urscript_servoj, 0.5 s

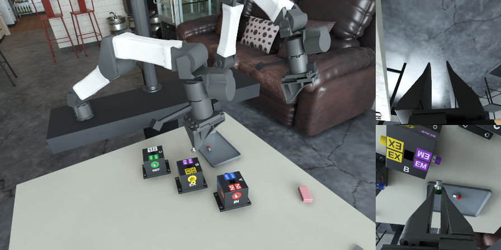R joints 38 60 34 79 85 -56, 467 -6 86, 3 14 -99, -100 -7 -5, 11. L joints -14 11 109 41 91 17, 401 375 103, 30 9 -95, -50 86 -7, 24. Camera 982 -200 522, -79 27 -55, 37 92 -8
servoj([0.6664, 1.0439, 0.6019, 1.3790, 1.4788, -0.9757]) # right
rq_move(219) # right
servoj([-0.2446, 0.1894, 1.9055, 0.7239, 1.5884, 0.2904]) # left
rq_move(172) # left

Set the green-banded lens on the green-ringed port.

servoj([0.4421, 1.0551, 0.5435, 1.4840, 1.2718, -0.4409]) # right
rq_move(253) # right
